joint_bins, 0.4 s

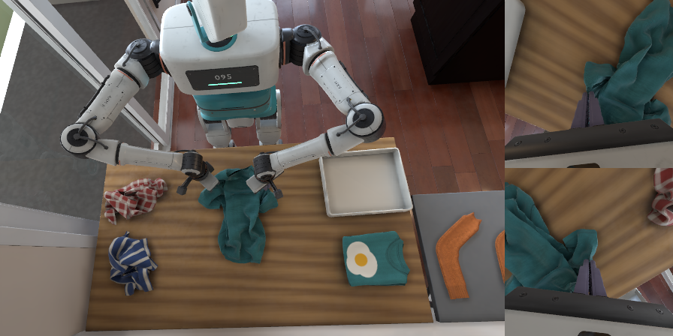R joints 95 32 -116 117 -97 67 -49, 364 -117 864, 0 1 -100, -71 -70 0, 3. L joints 99 27 -120 111 -92 63 -62, 384 102 864, 0 0 -100, 58 -81 0, 3. Torso joints 401. Base. Camera 636 110 1899, -30 -5 -95, 4 100 -7

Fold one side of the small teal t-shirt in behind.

146 133 136 123 153 139 140 5 144 140 137 133 145 141 157 0 128 128 128 128
